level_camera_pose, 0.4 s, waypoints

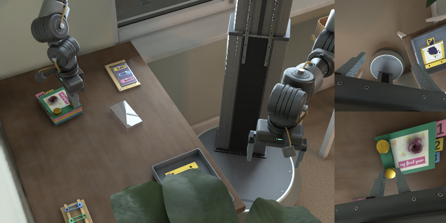R -315 1121 1124, -1 100 0, -57 0 82, 24. L 266 1002 787, 0 100 0, -98 0 19, 110. Base. Camera 1181, -1 72 69, 100 1 0
R421780531499600500443500582024 L567750447500600500402500519110 B500500500

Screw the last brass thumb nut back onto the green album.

R421780531500600500444500583044 L566751446500600500402500519110
